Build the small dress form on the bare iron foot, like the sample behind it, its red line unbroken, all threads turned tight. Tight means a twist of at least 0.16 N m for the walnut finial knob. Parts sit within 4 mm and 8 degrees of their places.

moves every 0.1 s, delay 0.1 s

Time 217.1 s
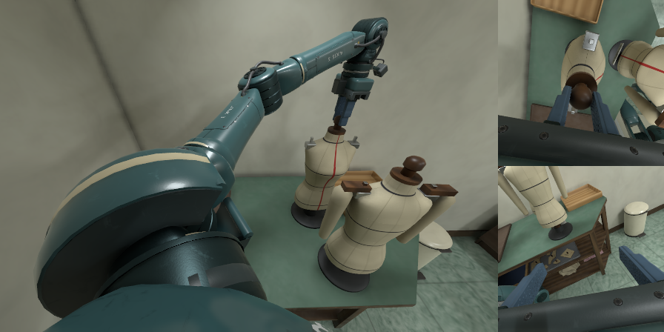C536 R603601196515542589598509480110e527609140 L571553377500600499495499400031e506523348 E561537

L500500500500553500500
L500500500500553500500
L500500500500553499500
L500500500500554499500
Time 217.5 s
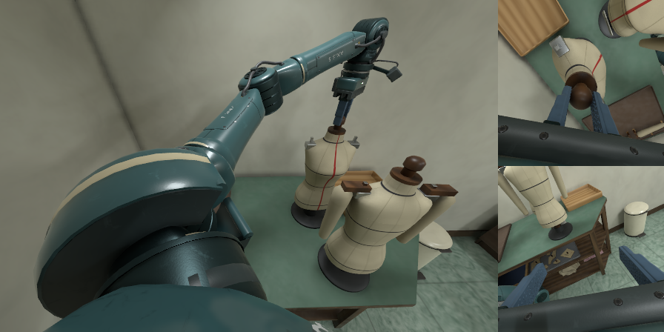C536 R603601196515542589598509480110e527609140 L571553376500600500424499435031e507523348 E561537

L500500500500554500500
L501500500500553500500
L501500500499553500500
L500500500499554500500
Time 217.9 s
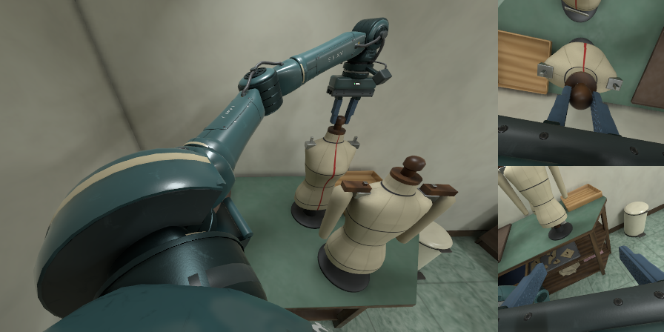C536 R603601196515542589598509480110e527609141 L571553377499600500401499510031e506524348 E561537

L500500500500555499500
L500500500500555499500
L500500499500543500500
L500500500500521500504
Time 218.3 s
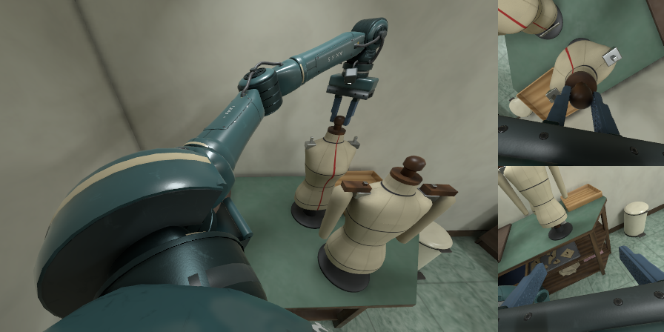C536 R603601196515542589598509480110e527609140 L571553377500600499438501578031e506524348 E561537

L500500500500506500504
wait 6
L501501500
hold
hold
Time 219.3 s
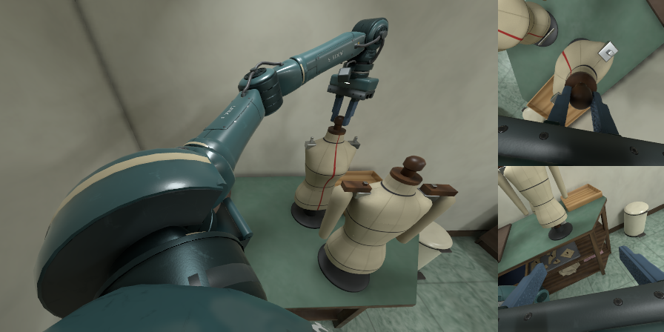C536 R603601196515542589598509480110e527609141 L571553377500600499446500584030e507524348 E561537

hold
L500501500500497500500
L500501500500494500500
L500501501500494500500
L500501501500495500500
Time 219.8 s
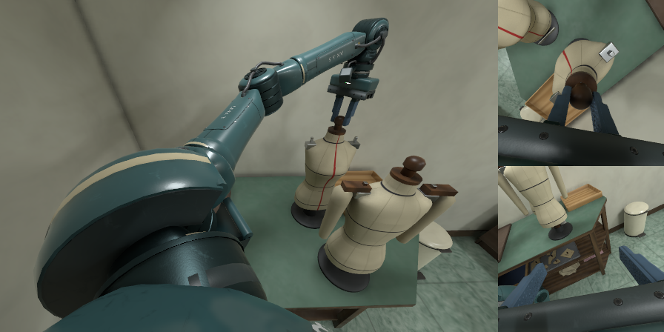C536 R603601196515542589598509480110e527609141 L571553376500600499442500582030e507524348 E561537

hold
hold
L500501500500500500512
hold
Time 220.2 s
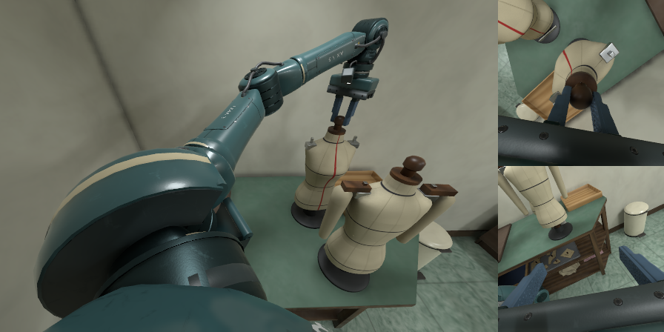C536 R603601196515542589598509480110e527609141 L571553377500600499439500579030e507524348 E561537

hold
hold
hold
hold
L500500500500476500500e497496499
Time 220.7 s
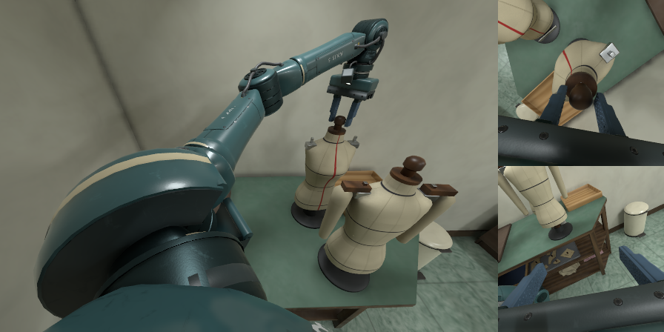C536 R603601196515542589598509480110e527609140 L571553377500600499439500579042e507524348 E561537

L500500500500453500500
L499499500500447500500
L500500500500446500500
L500500500500446500500
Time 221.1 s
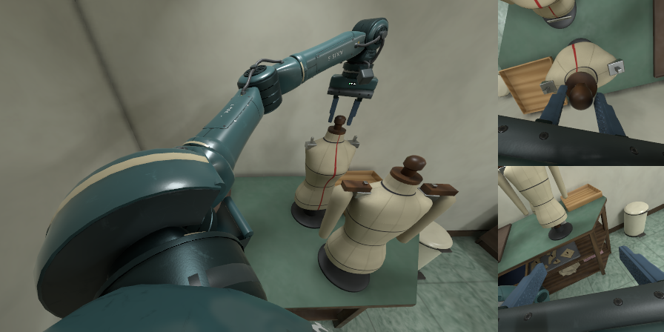C536 R603601196515542589598509480110e527609140 L571553377500600499406500535042e506523348 E561537

L500500500500450500500
L500500500500469500500
L500500500500489500500
hold
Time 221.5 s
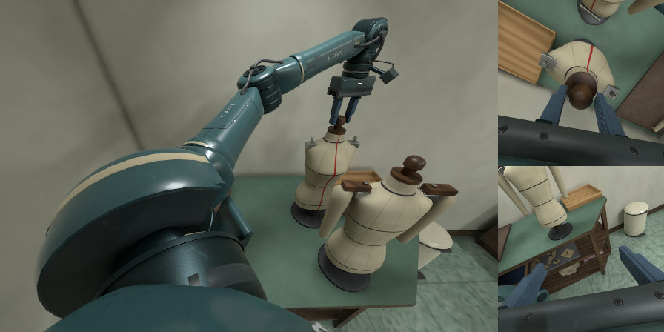C536 R603601196515542589598509480110e528609140 L571553377500600499405500469042e506523348 E561537

L500500500500500500493
hold
hold
L500500500500500500493
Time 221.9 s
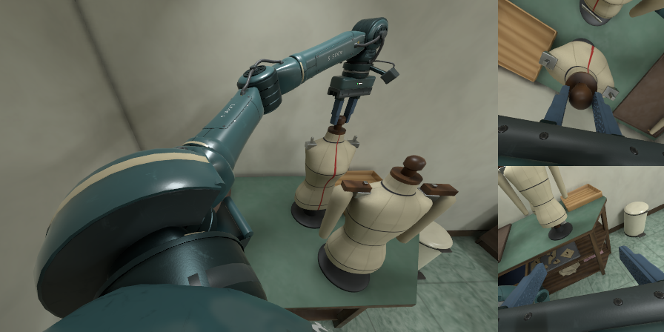C536 R603601196515542589598509480110e528609140 L571553377500600499406500467035e506523348 E561537

hold
L500500500500500500493
hold
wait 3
L500500500500519500500
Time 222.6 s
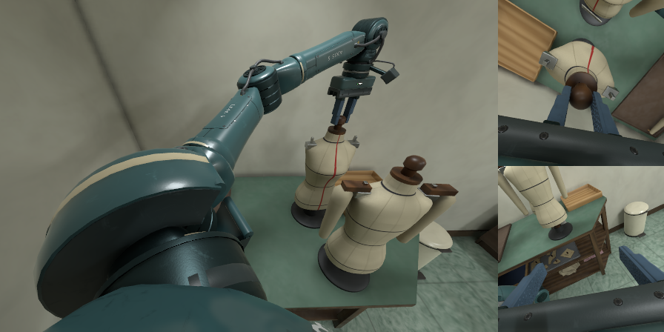C536 R603601196515542589598509480110e527609140 L571553377500600499406500467031e506523348 E561537

L500500500500537500500
L500500500500543500500
L500500500500544500500
L500500500500546500504
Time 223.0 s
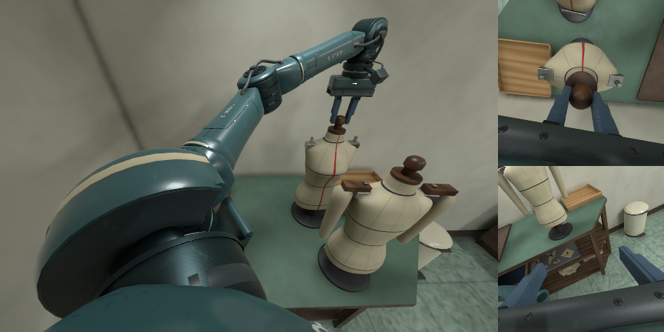C536 R603601196515542589598509480110e528609140 L571553377500600499402500518032e506523348 E561537

L500500500500545500500
L500500500500544500500
L500500499500542500500
L500500500500527500500
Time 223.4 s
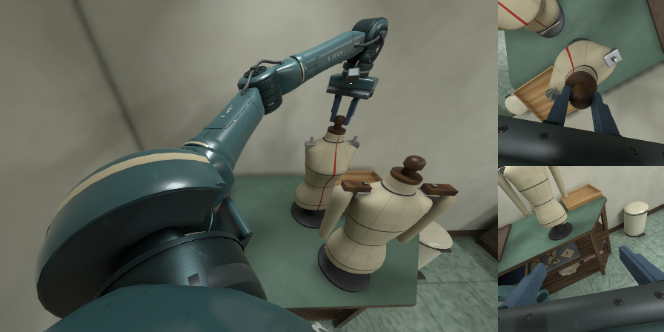C536 R603601196515542589598509480110e527609140 L571553377500600499434500575032e506523348 E561537

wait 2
L500500500500501500504
hold
L500500500500500500500
L500500500500495500500
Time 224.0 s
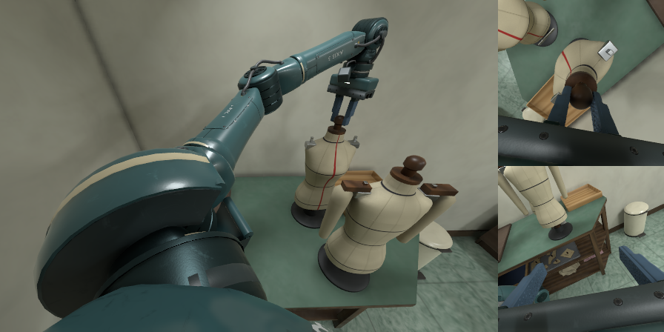C536 R603601196515542589598509480110e527609140 L571553377500600499446500584030e506523348 E561537

L500500500500491500500
L500500500500494500500
L500500500500498500500
hold
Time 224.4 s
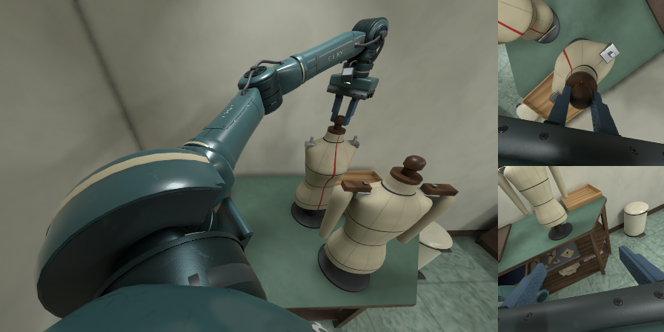C536 R603601196515542589598509480110e527609140 L571553377500600499439500580030e506523348 E561537

hold
L500500500500500500512
hold
hold
hold
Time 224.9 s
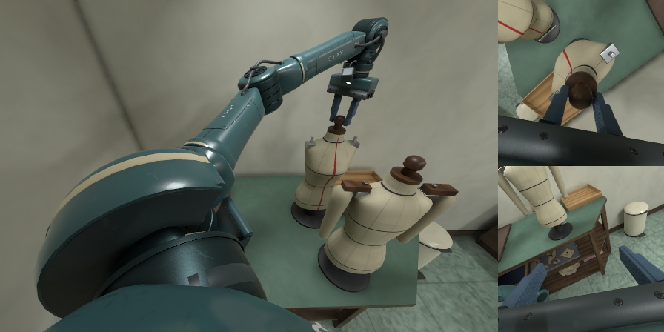C536 R603601196515542589598509480110e527609140 L571553377500600499439500579042e506523348 E561537

hold
hold
L500489500
L499477500
L494471499
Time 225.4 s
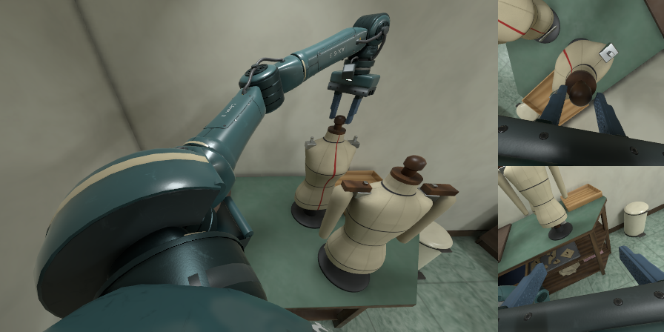C536 R603601196515542589598509480110e527609140 L571549377500600499439500579042e507522347 E561537

L486473499e491482498
L477483499e475484505
L472495498e466492510
L475501499e469496508
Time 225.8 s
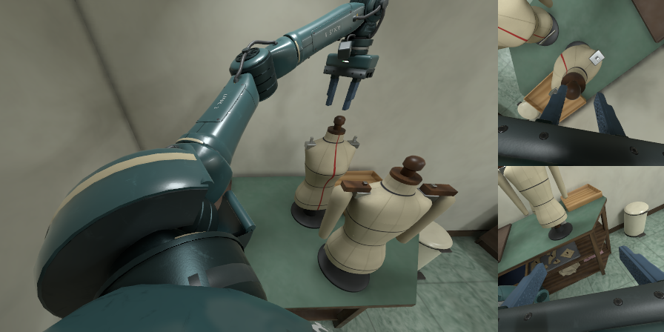C536 R603601196515542589598509480110e527609141 L563540376500600500439500579042e503515347 E561537

L482501499
L491500499
hold
hold
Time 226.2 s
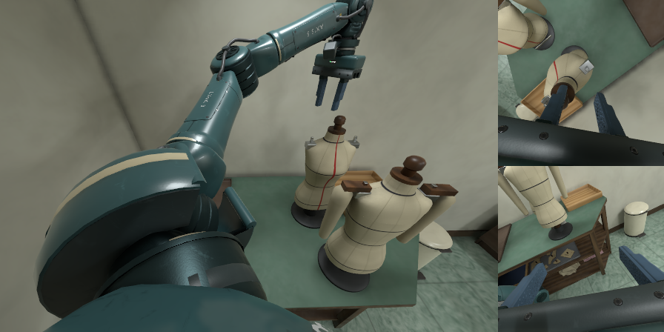C536 R603601196515542589598509480110e527609140 L557540376500600499439500579042e493514350 E561537

B500500501
B500500508
B500500522
B499499538
B499499551
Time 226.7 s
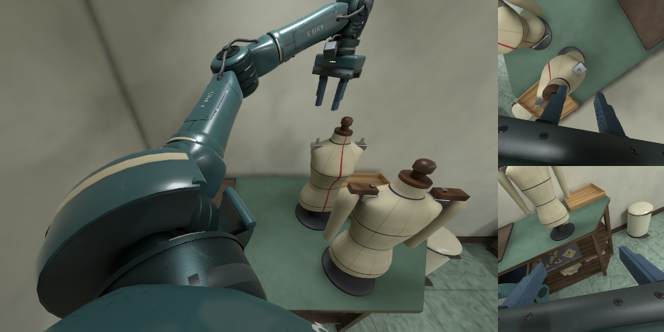C536 R603601196515542589598509480110e526609140 L557540376500600499439500579042e495514350 E561537

B499499560
B500499566
L500500500 B500499569
B499499568
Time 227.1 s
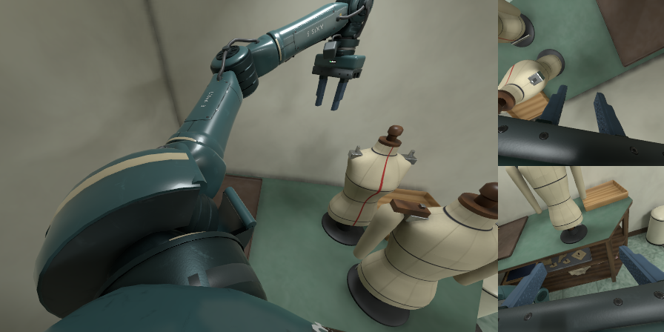C536 R603601196515542589598509480110e525609140 L557540376500600499439500579042e496514350 E561537

B499499562
B499499553
B500499541
B500499526
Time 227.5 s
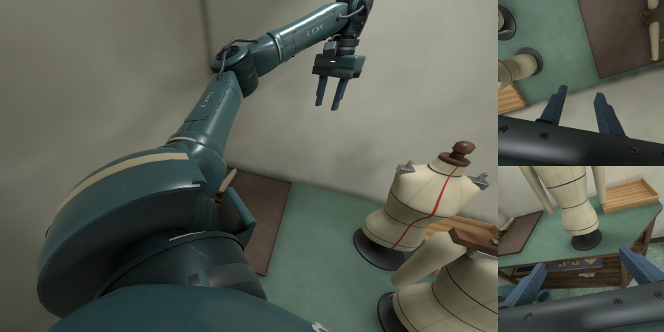C536 R603601196515542589598509480110e526609140 L557540376500600499439501579042e495514350 E561537

B500500511
hold
hold
hold
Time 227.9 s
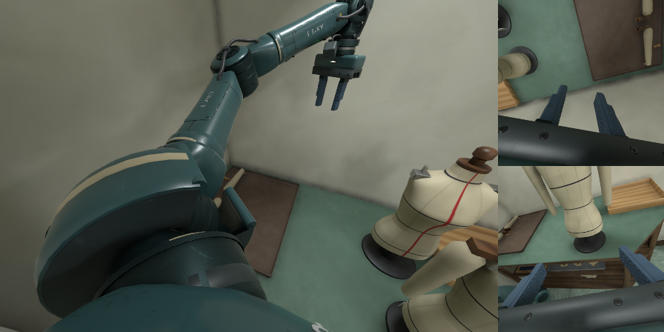C536 R603601196515542589598509480110e528609140 L557540376500600499439500579042e493514350 E561537

hold
hold
L497508504501494500506
L493516507503487500500
L491519509504484500500
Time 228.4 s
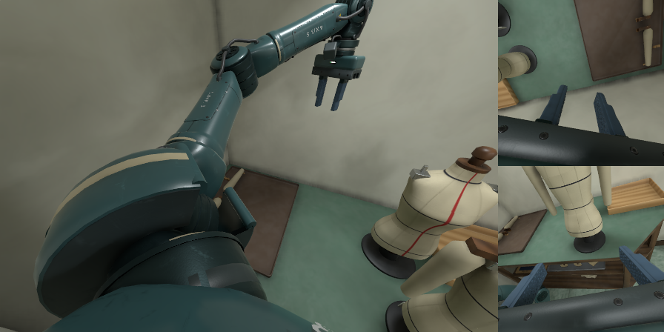C536 R603601196515542589598509480110e527609141 L556542376500600500436500577043e492515350 E561537

L492519508504483501500
L492519508503482501500
L491520509503482501500
L489522509503482501500
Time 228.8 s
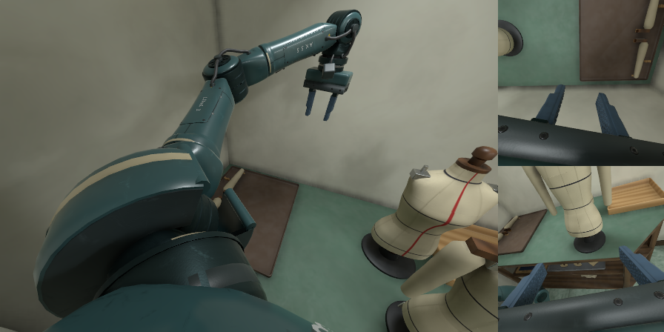C536 R603601196515542589598509480110e527609140 L553550380498600506418495558048e487519352 E561537

L488523509503482501500
L487524509503482501500
L486525508503483501500
L485526508502483502500
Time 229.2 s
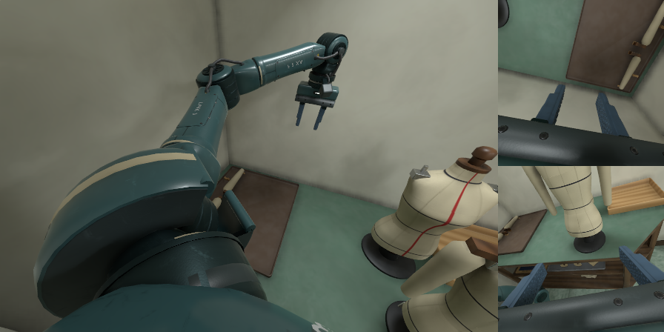C536 R603601196515542589598509480110e527609140 L547561384494599509406491532048e482523354 E561537

L484527509502482502500
L483528508502482502500
L482527507502483502500
L481527507502483502500
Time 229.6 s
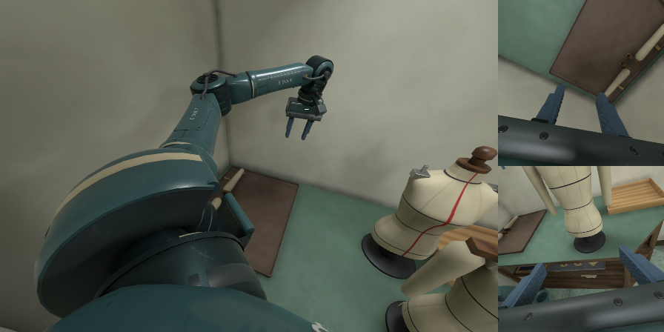C536 R603601196515542589598509480110e527609140 L540573387488599510401488505048e477528355 E561537

L480528506502482502500e490506501
L479528506501482502500
L479527505501482503500
L478527504501482503500
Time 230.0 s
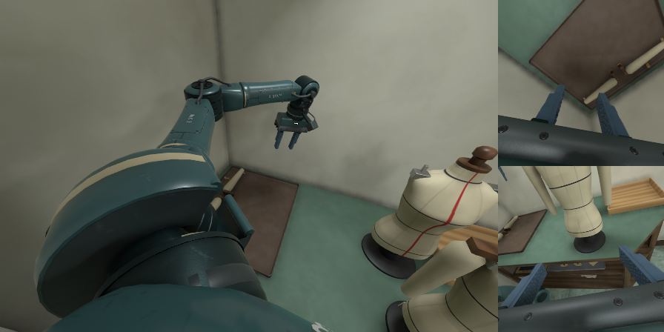C536 R603601196515542589598509480110e528609140 L531585390482598509404485478048e472531356 E561537

L478527503501483503500
L477526503501483503500
L476526502501482503500
L475526501501482503500
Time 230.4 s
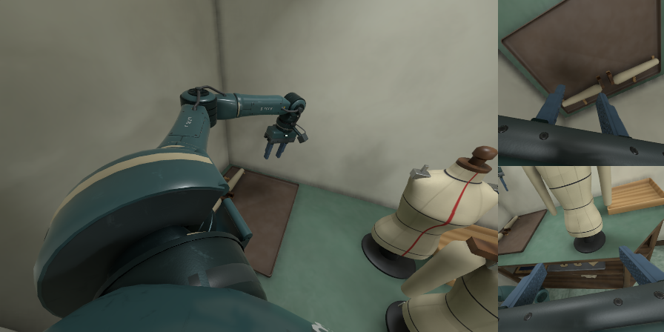C536 R603601196515542589598509480110e528609140 L521597392476597504414481452048e468536356 E561537

L476525500500483503500
L476524500500483503500
L475523499500482503500
L475522498500482503500
